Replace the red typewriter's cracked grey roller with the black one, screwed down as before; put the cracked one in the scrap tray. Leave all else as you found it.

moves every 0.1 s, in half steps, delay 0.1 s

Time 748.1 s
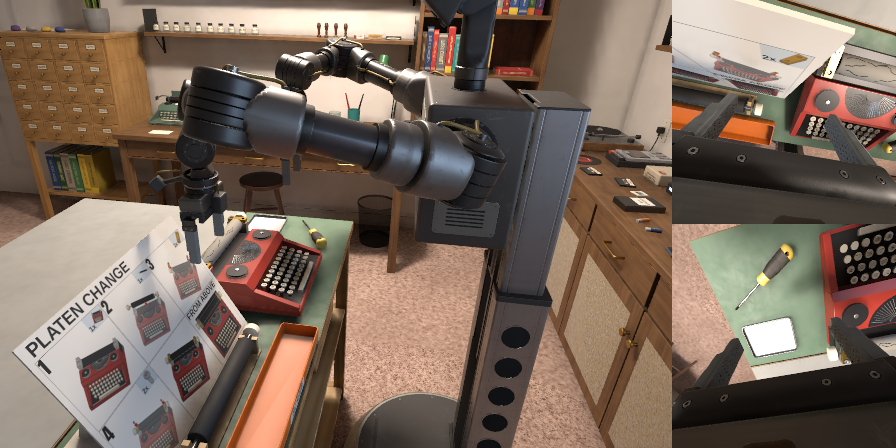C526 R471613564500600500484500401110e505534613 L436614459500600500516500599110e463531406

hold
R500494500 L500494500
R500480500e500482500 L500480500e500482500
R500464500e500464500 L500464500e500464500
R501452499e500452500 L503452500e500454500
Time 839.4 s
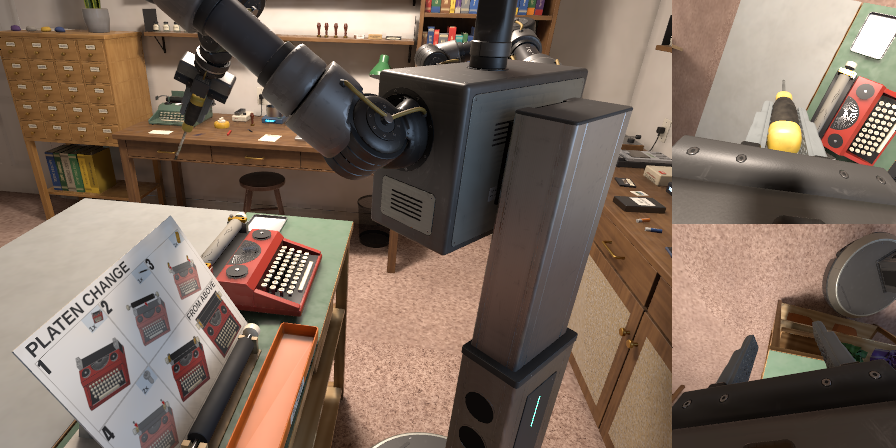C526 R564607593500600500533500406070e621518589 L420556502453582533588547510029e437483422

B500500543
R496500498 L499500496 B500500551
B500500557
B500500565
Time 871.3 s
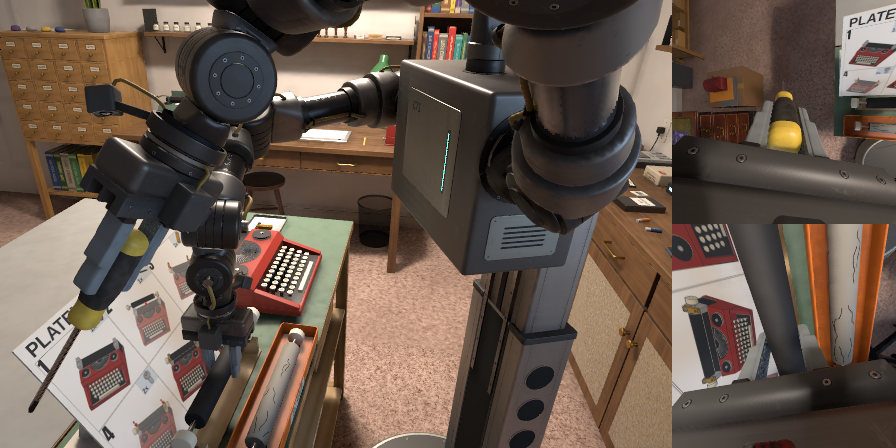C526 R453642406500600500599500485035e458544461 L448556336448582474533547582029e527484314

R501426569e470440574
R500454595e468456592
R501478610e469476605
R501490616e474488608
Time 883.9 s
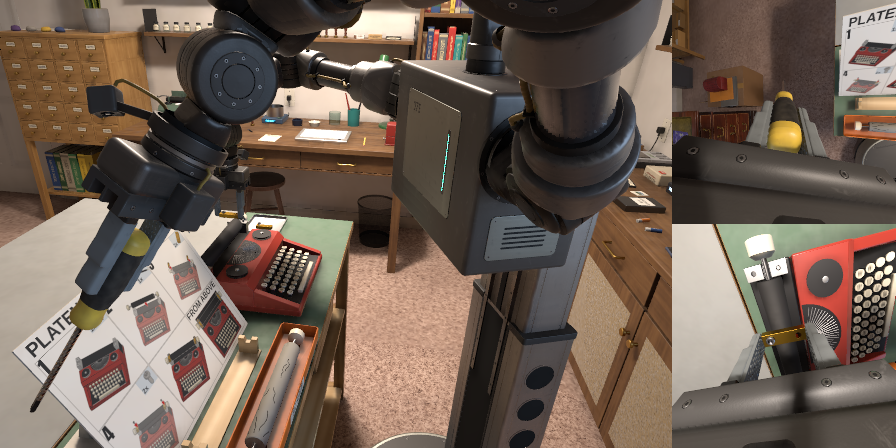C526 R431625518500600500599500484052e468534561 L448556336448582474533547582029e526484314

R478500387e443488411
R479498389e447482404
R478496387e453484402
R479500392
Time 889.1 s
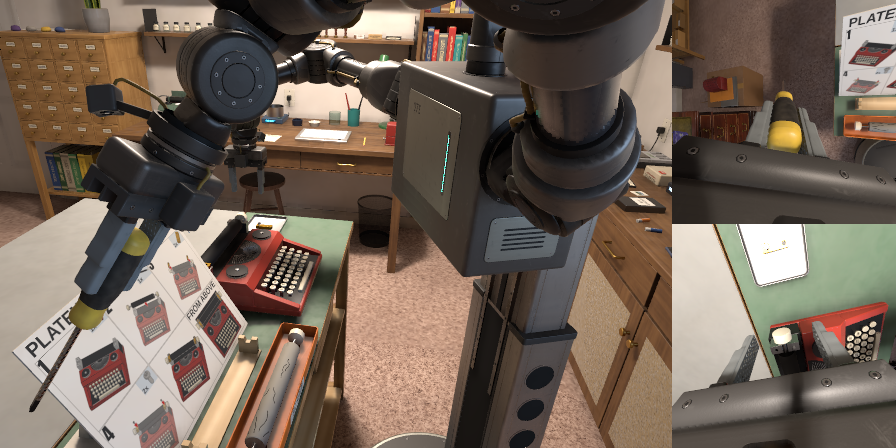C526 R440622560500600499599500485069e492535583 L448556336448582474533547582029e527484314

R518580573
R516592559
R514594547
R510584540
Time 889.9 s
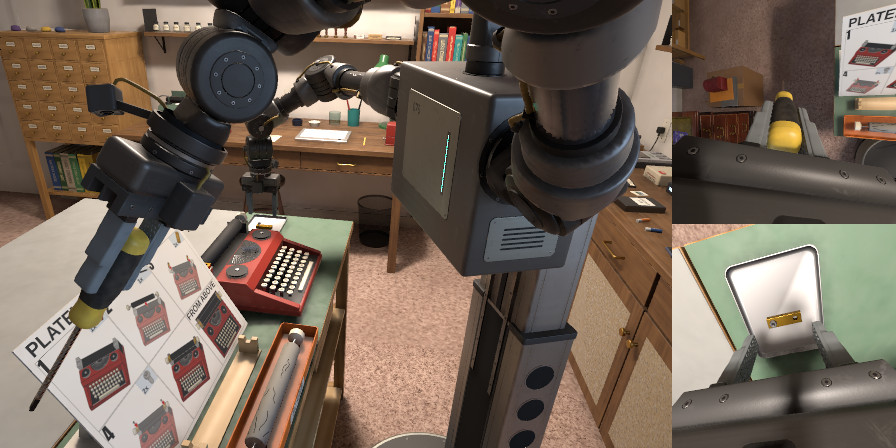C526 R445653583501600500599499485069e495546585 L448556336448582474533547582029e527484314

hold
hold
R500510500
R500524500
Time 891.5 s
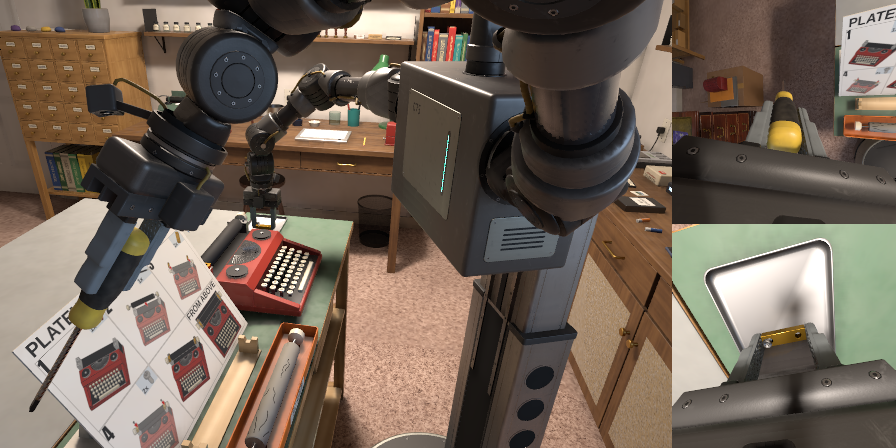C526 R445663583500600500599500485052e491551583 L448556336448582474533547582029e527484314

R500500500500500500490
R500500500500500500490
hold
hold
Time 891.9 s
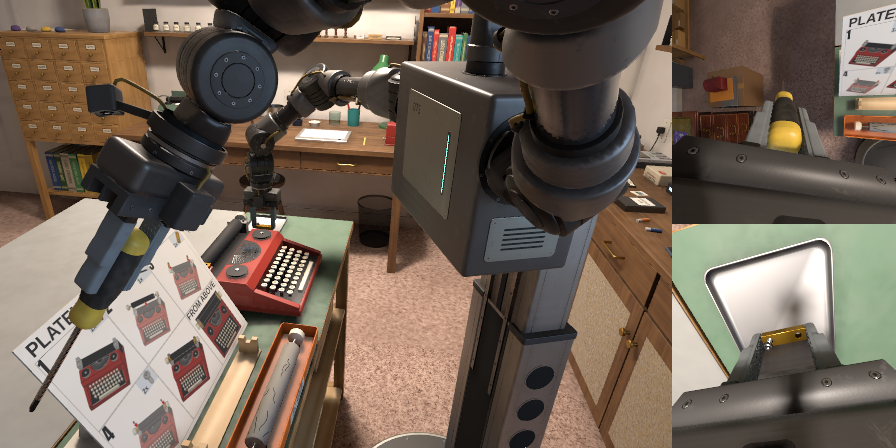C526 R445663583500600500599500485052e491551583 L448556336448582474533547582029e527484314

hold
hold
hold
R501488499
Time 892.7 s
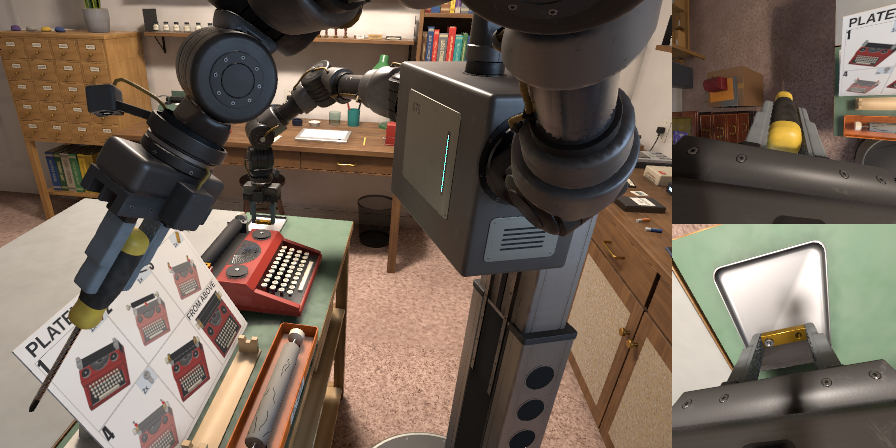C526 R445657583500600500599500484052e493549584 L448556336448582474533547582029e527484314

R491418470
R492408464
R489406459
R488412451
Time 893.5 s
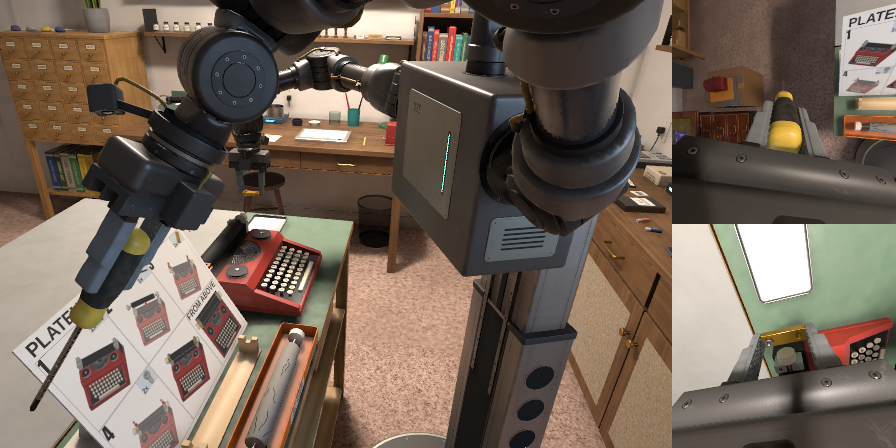C526 R439626560500600500599500484052e491538583 L448556336448581474533547582029e527484314

R473498405
R479508421e449494460
R485516443
R493524469
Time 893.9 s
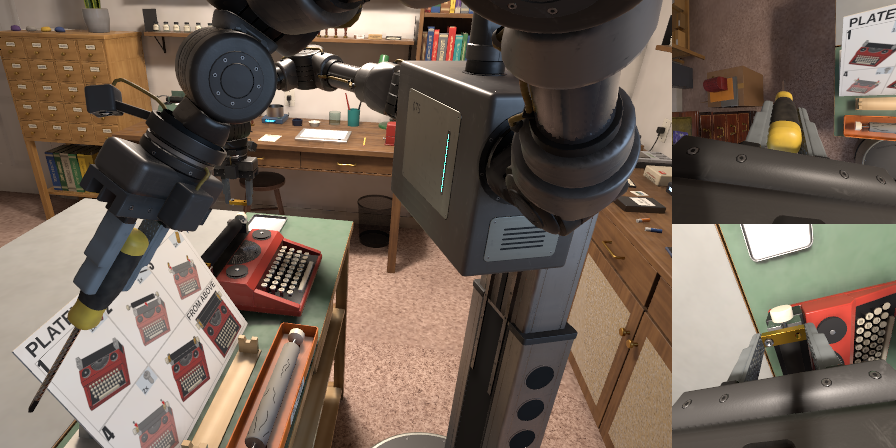C526 R434627543500600500599500484052e481537575 L448556336448581474533547582029e526484314

R498524489
R499514499
hold
hold
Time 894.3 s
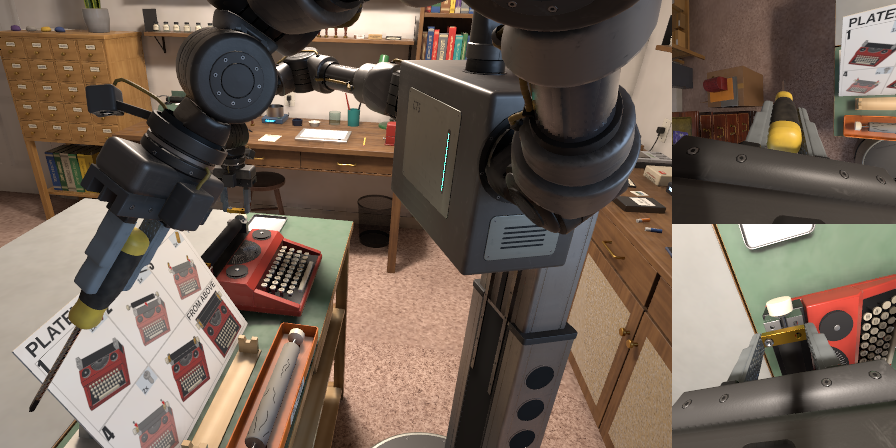C526 R434631542500600500599500485052e479539574 L448556336448582474533547582029e526484314

hold
hold
R501500501
R501502501
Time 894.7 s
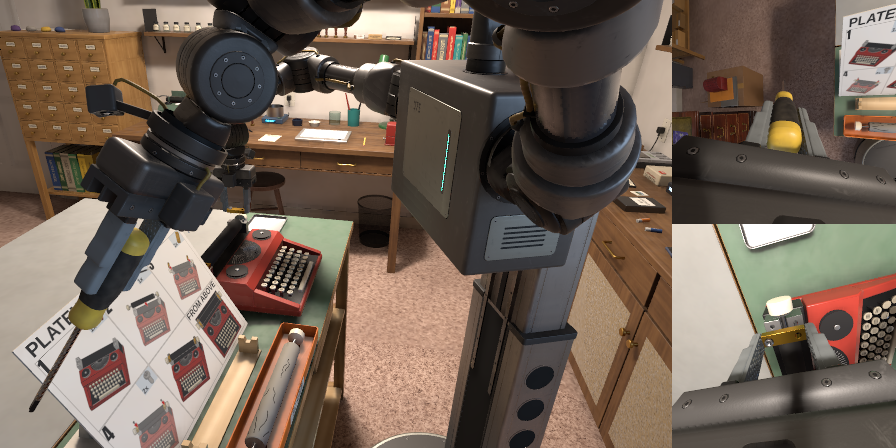C526 R434630542500600500599500485052e479539574 L448556336448582474533547582029e526484314

R501512501
R501520501
R501522499
R500520500
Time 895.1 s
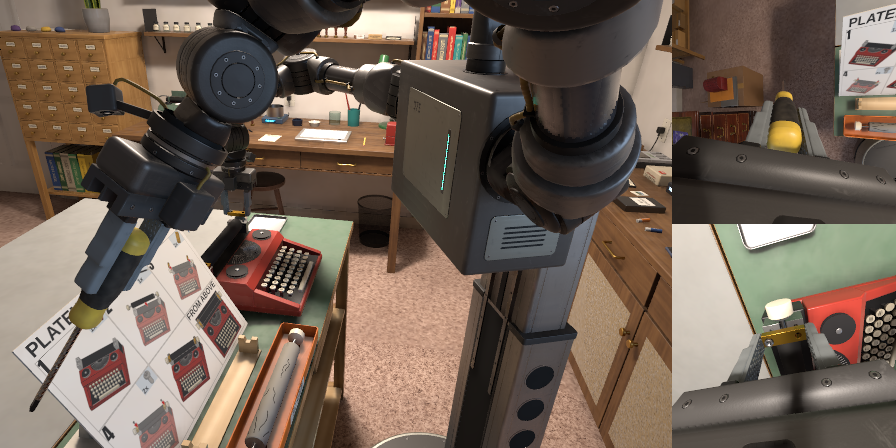C526 R434633542500600500599500484052e479540574 L448556336448582474533547582029e526484314

R500516500
R500514500
R500510500
R500506500
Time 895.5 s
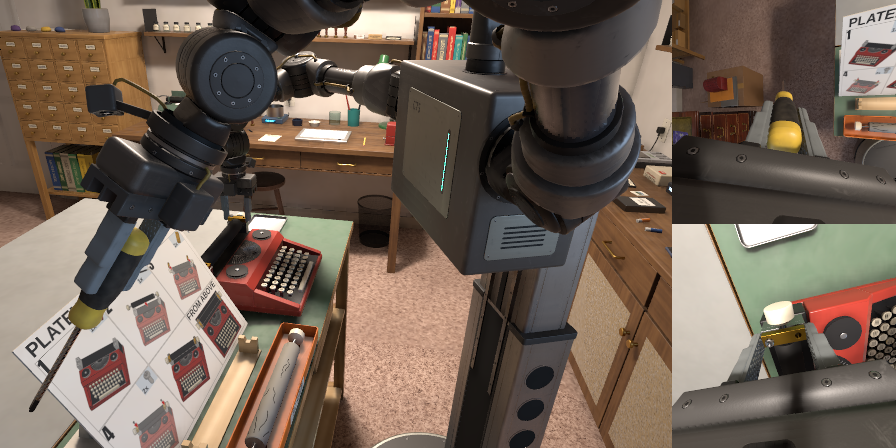C526 R434637542500600500599500485052e479542573 L448556336448582474533547582029e526484314

hold
hold
hold
R501502501500500500517
hold
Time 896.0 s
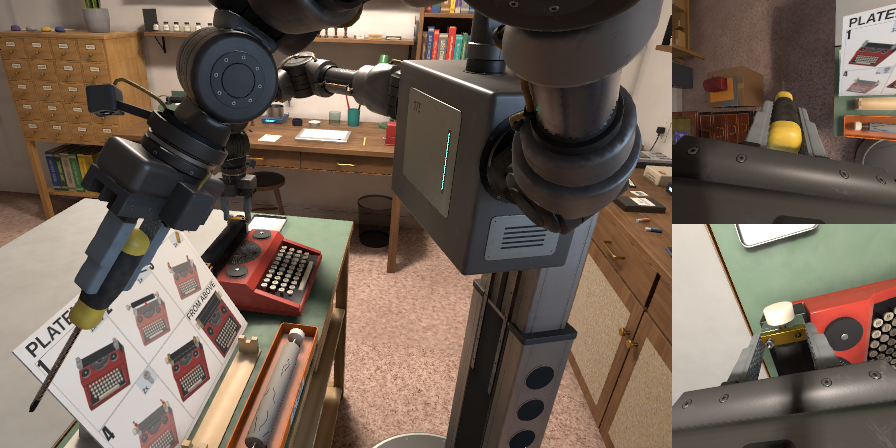C526 R434637542500600500599500485054e479542573 L448556336448582474533547582029e526484314

hold
hold
R501496499
R501486499
R500470500
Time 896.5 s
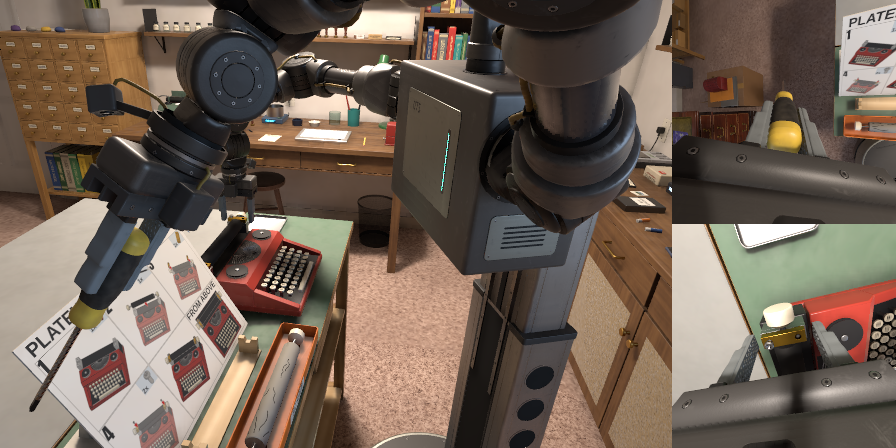C526 R434638542500600500599500485069e479542573 L448556336448582474533547582029e526484314

R500444500
R500420500e507452502
R500412500e508444503
R500416500e507446499
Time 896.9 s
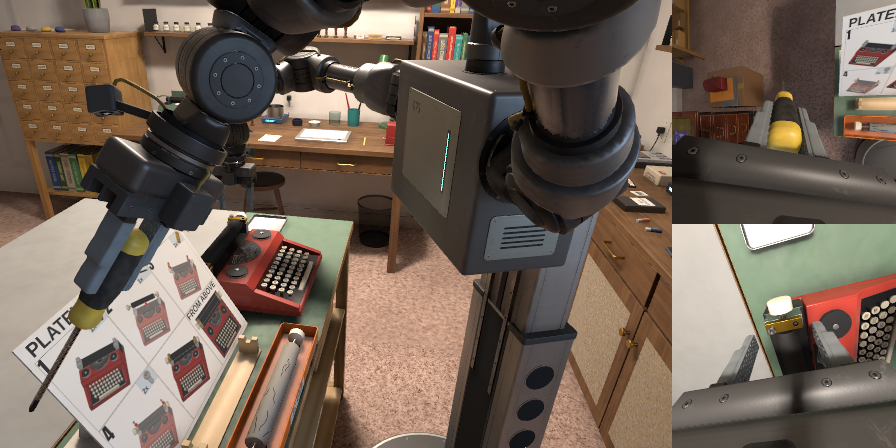C526 R434627542500600500599500485069e480537575 L448556336448582474533547582029e526484314

R501438499e506456497
R500462500e503474497
R500484500e500486497
Re499498499
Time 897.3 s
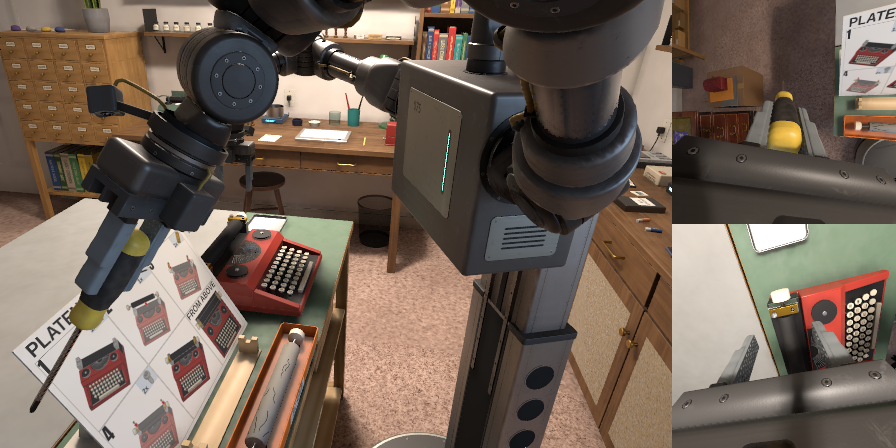C526 R434613542500600500599500485069e482527575 L448556336448582474533547582029e526484314

hold
hold
hold
B500500495
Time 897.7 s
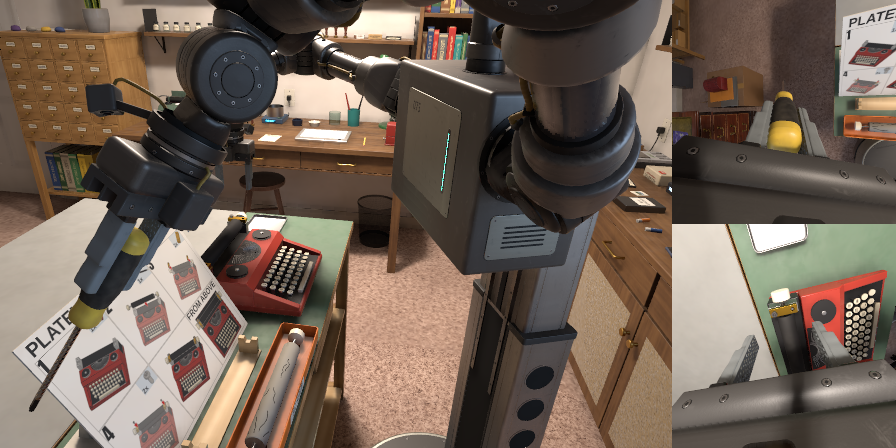C526 R434613542500600500599500485069e482527575 L448556336448582474533547582029e526484314

B500500487
R500500503 B500500476
R501500504 L498498504 B500500467
R503500506 B500500458
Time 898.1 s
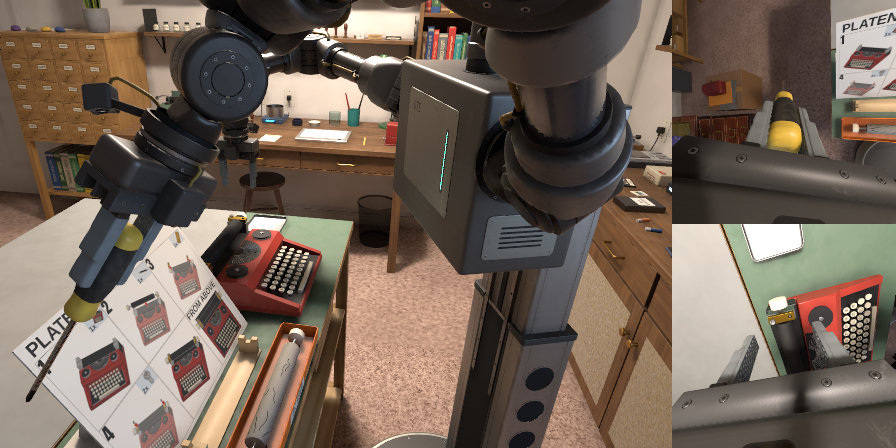C526 R437613546500600500598500481069e486527578 L444556340447582476536547581029e522484315

L500498506 B500500450
B500500443
B500500437
R501500501 B500500431
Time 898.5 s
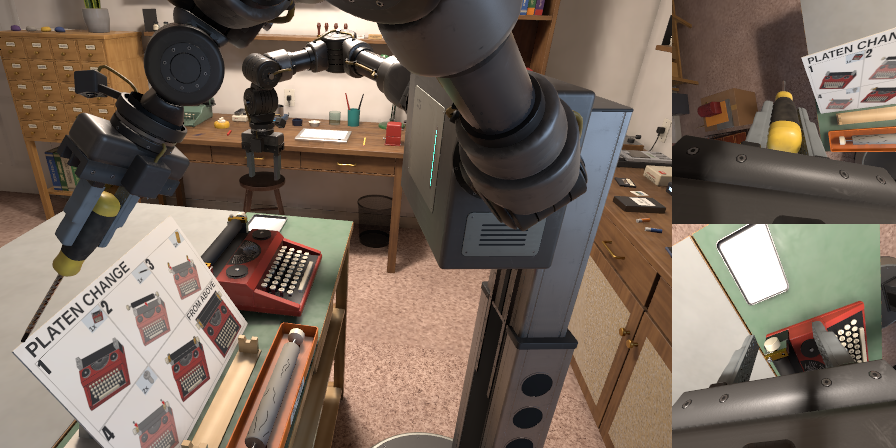C526 R454613565500600500594500467069e507527589 L431556361444582484547547575029e504484324

B500500427
B500500422
R503500500 L500498503 B500500420
B500500417
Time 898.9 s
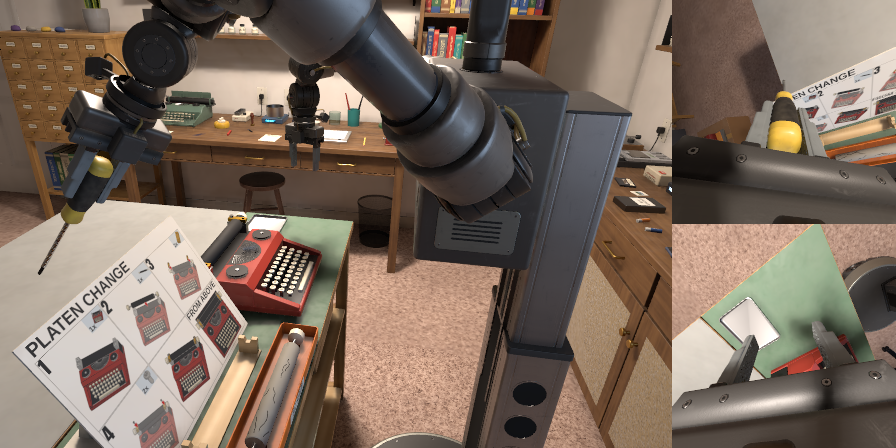C526 R487613591500600500584500445069e550528601 L415556398442582498564547561029e474484348

B500500417
B500500417
B500500419
B500500422
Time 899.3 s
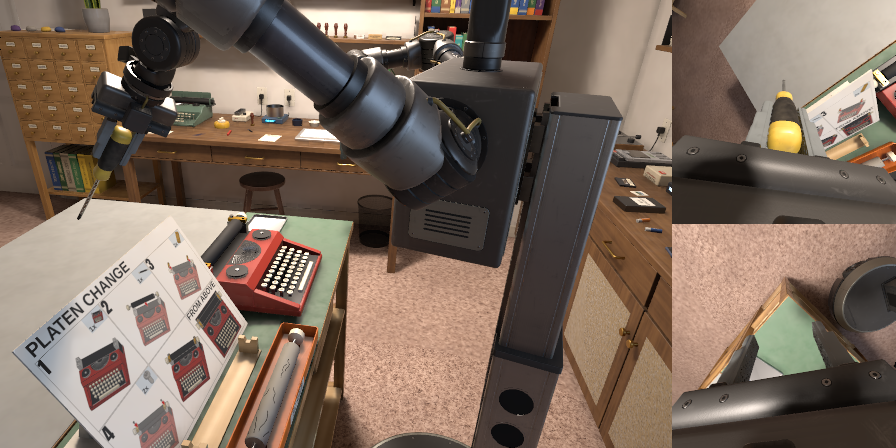C526 R526613607500600500567500426069e590528602 L409556438443582512577547544029e454484375

B500500427
B500500430
B500500437
L500500497 B500500443
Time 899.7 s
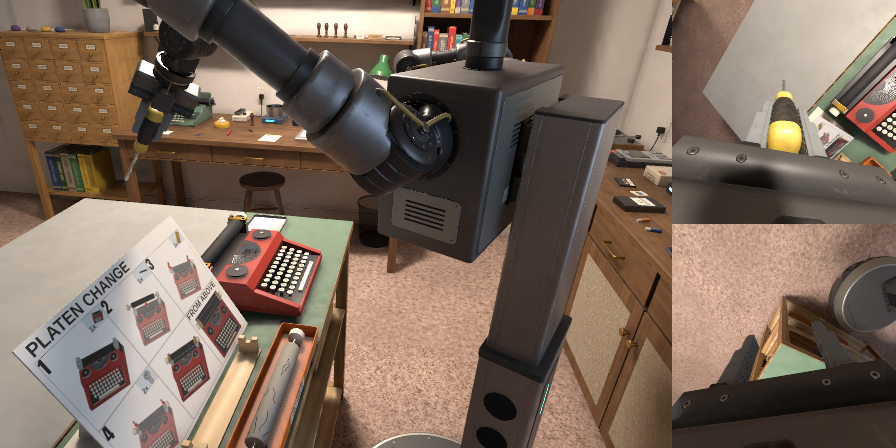C526 R559613613500600500552500415069e615528597 L411556470447582523584547528029e444484395

B500500450
R499498499 L499500496 B500500458
R497498500 B500500467
B500500477
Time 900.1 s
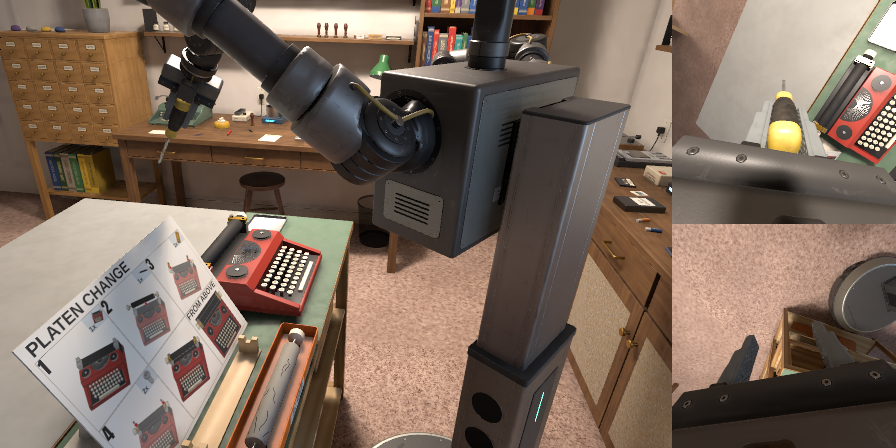C526 R587613613500600500537500407069e641528587 L417556496451582531587547514029e438484418

L499500496 B500500486
R496500498
hold
L499498499
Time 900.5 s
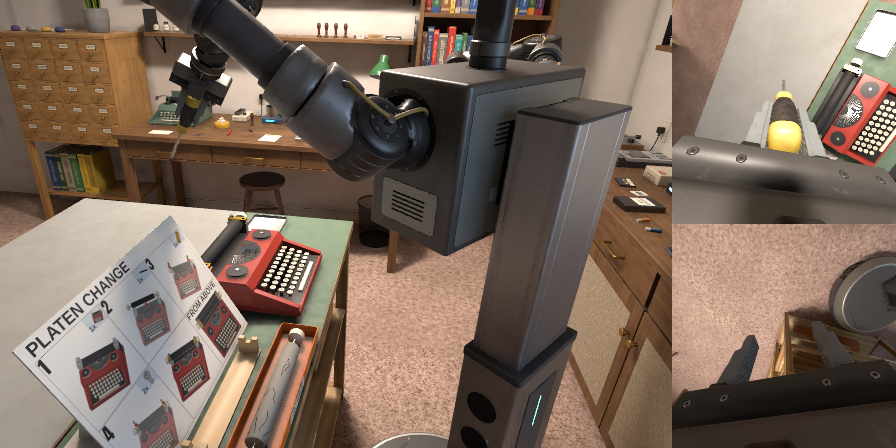C526 R593613612500600500534500406069e644527586 L419556501452581533588547511029e437484422

hold
hold
L501500499
L502504493499498496500
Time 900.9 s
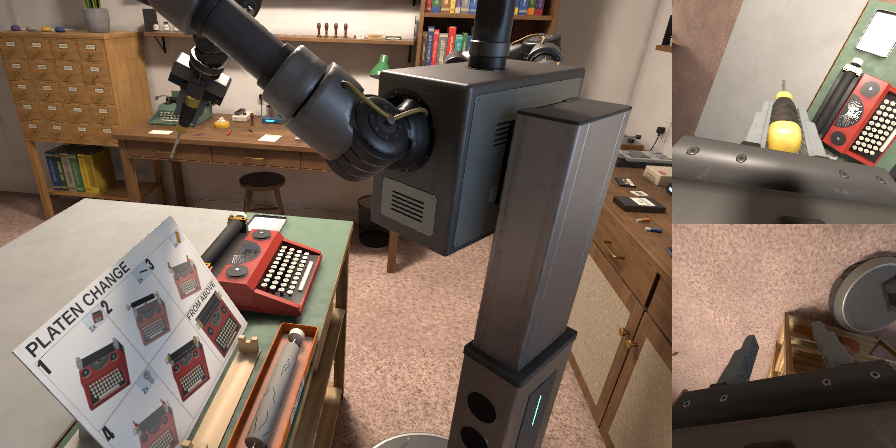C526 R592613612500600500534500406069e644527586 L419556501453582533588547511029e437484421

L503508486496496490500
L505516473492492480500
L509524462487488471500
L512532451483484464500
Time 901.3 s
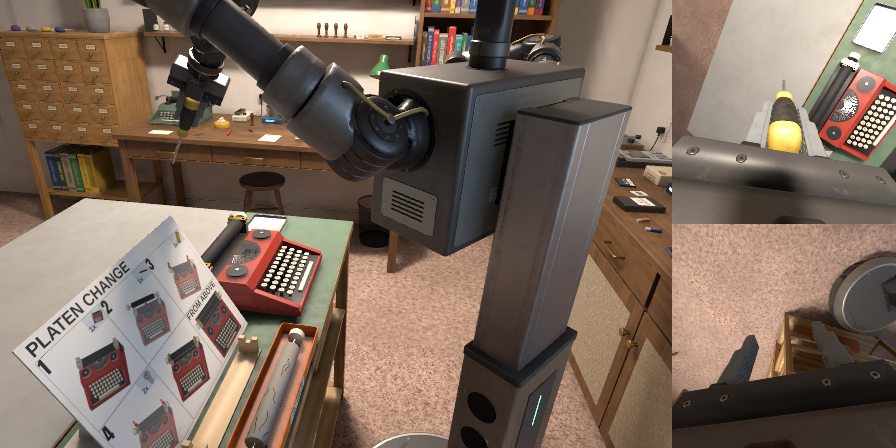C526 R592613612500600500534500406069e644527586 L420558498458586529591540512029e436485420

L514536444480480458500
L514540438476480457500
L512546440475480458500
L502568452480482467500e480532508
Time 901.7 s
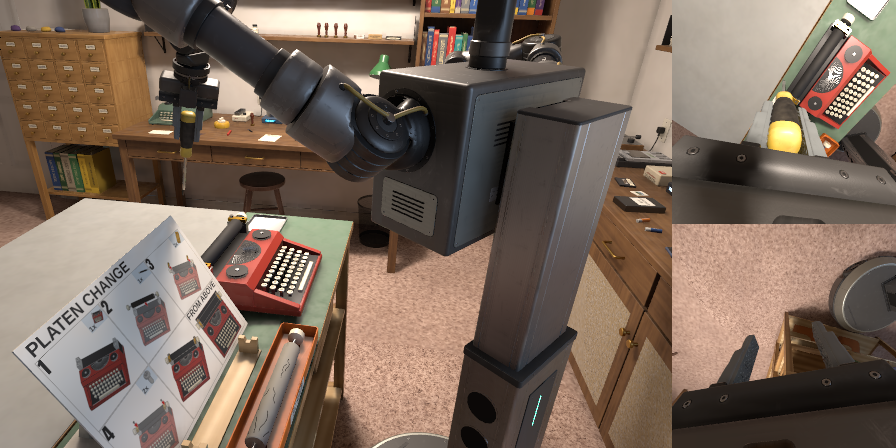C526 R592613612500600500534500406069e644527586 L423566485486598510597512522029e432491417

L493588469484486477500
L487594482491494487500
L483582496
L487558501
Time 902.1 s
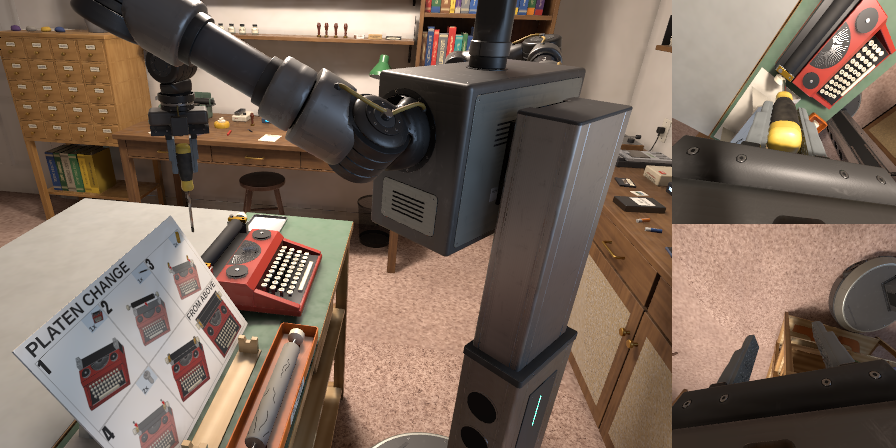C526 R592613612500600500534500406069e644527586 L422582479500600500596500529029e428498420

L492536500
L497516500
hold
hold
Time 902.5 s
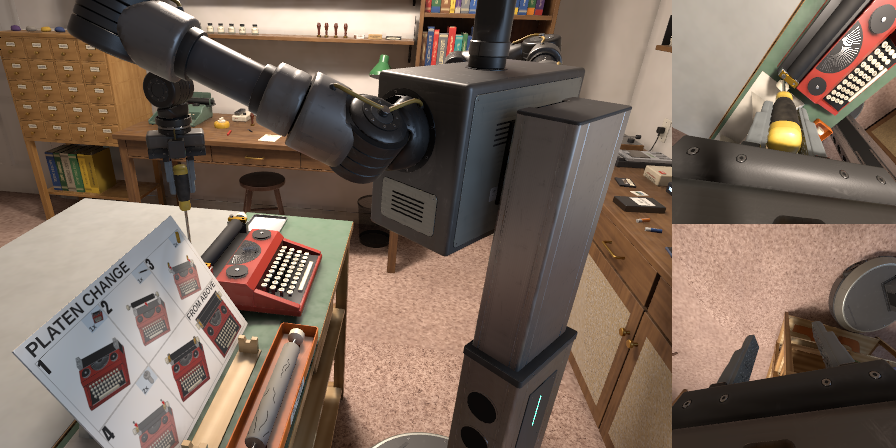C526 R592613612500600500534500406069e644527586 L420591479500600500596500529029e425503421

hold
L499508499
L499520499
L499526499
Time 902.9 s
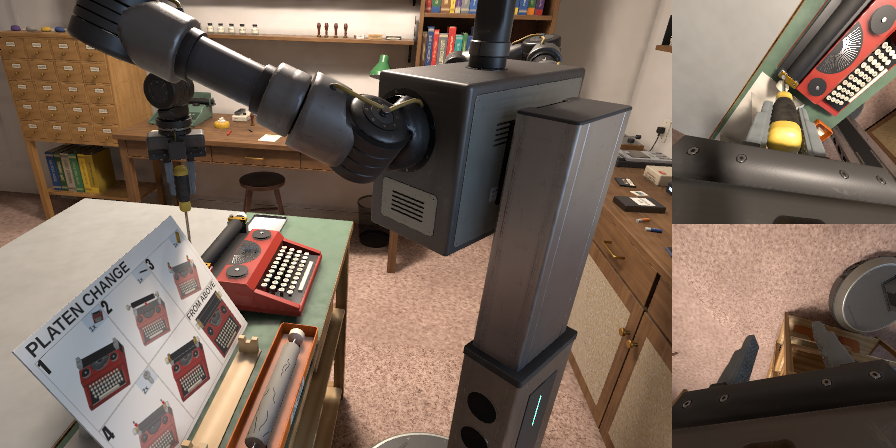C526 R592613612500600500534500406069e644527586 L420593479500600500596500529029e425504421

L500524500
L500518500e498504504
L501514499
L501508499
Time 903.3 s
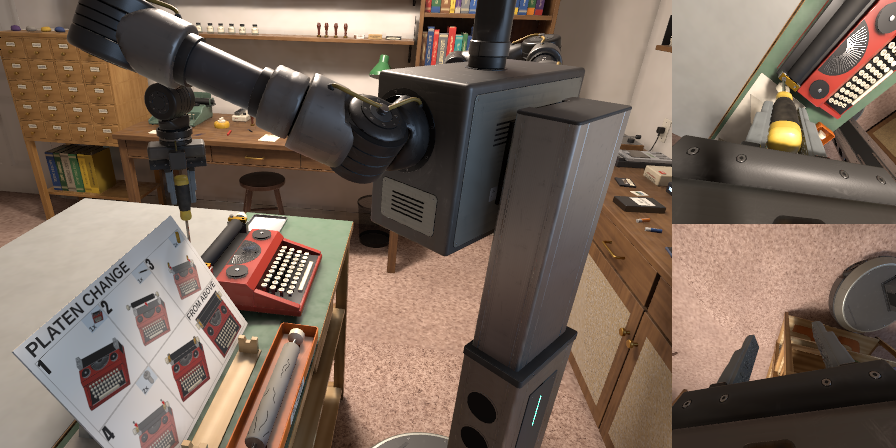C526 R592613612500600500534500406069e644527586 L419597479500600500596500529029e424506422

L501508499500506500500
L500504500500546500500e494514497
L500502500500590500500
L499502499500614500500
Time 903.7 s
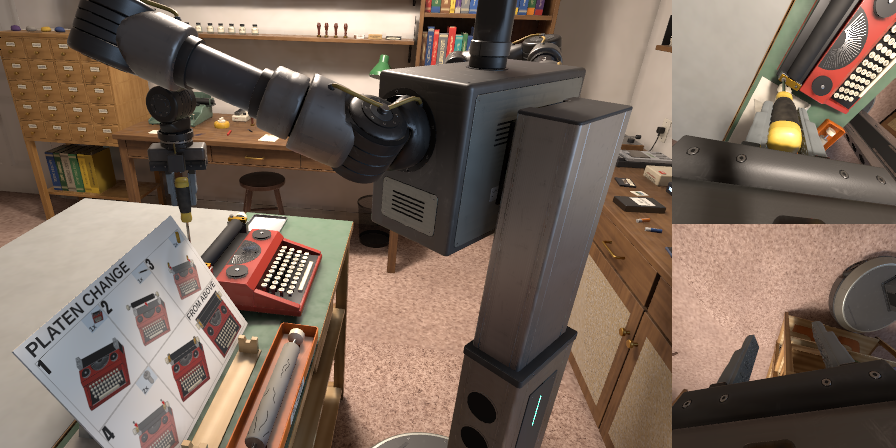C526 R592613612500600500534500406069e644527586 L420598479499600500600501507029e424507422

L499504499500618500500
L500504500500618500500
L499504501500620500500
L499504501500618500500
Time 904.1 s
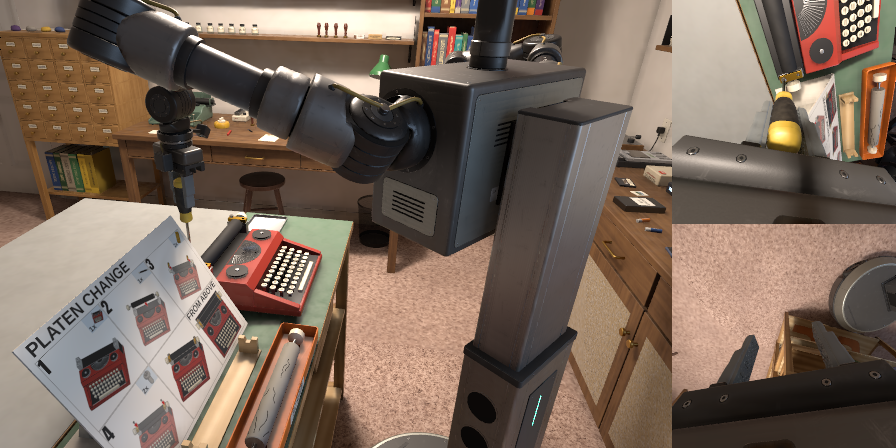C526 R592613612500600500534500406069e644527586 L420598479500600500571500430029e424507421

L499504501500618500500e499504499
L500504500500620500500e494512497
L497502500501620499500
L497502500501620499500
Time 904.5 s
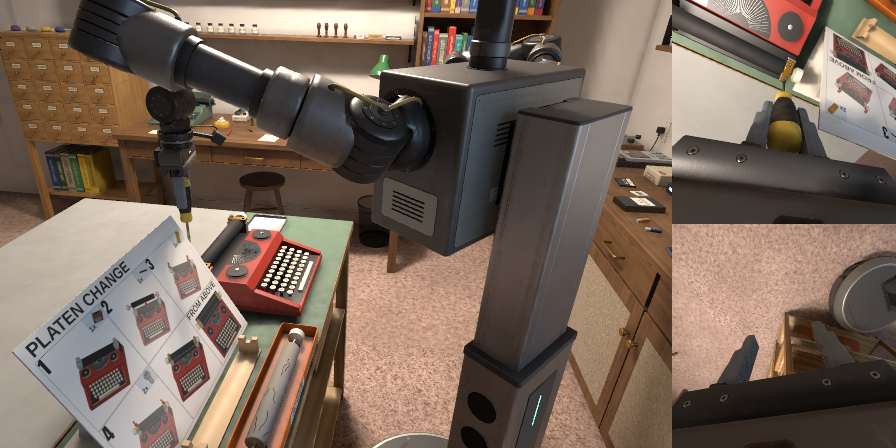C526 R592613612500600500534500406069e644527586 L419598479500600500484500401029e423508422

L500504500501620499500
L501502501501620501500e499506499
L501502501501620501500
L499502501501620499500
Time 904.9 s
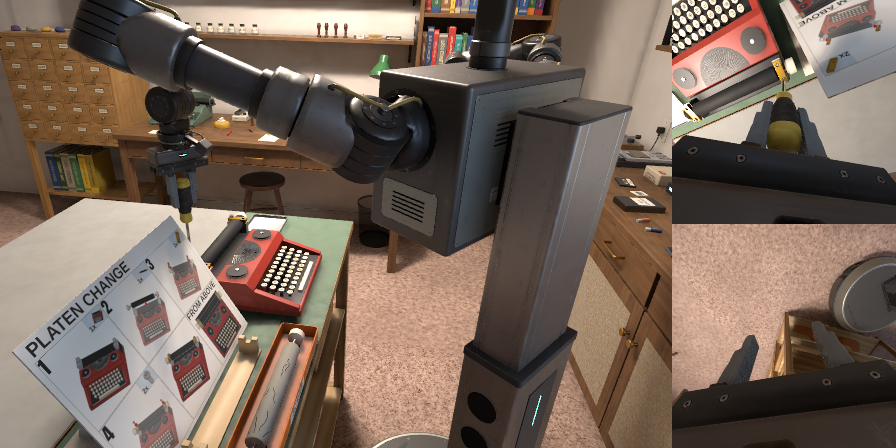C526 R592613612500600500534500406069e644528586 L419598479500600500414500449029e423508422

L499502501501618499500e499502499
L501502501501616499500
L501502501501616499500
L501502501501618499500
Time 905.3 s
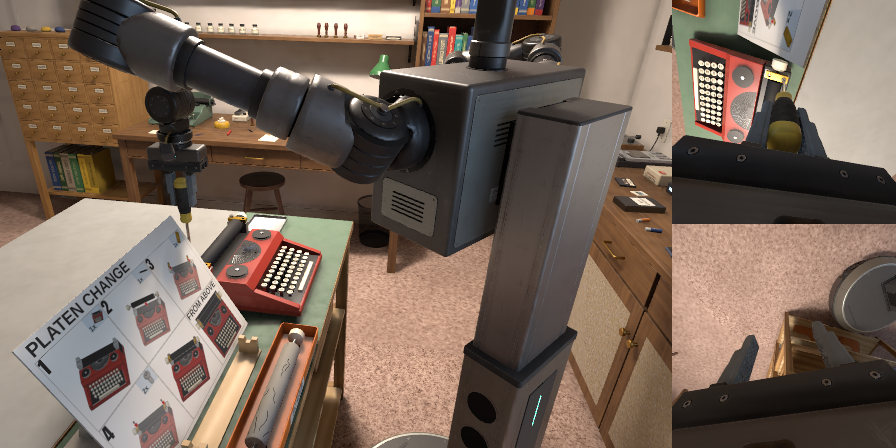C526 R592613612500600500534500406069e644528586 L419598479500600500405500531029e424507422

L501502501501618499500e496508496
L500502500501618499500
L500500500501610499500
L500498500501570499500
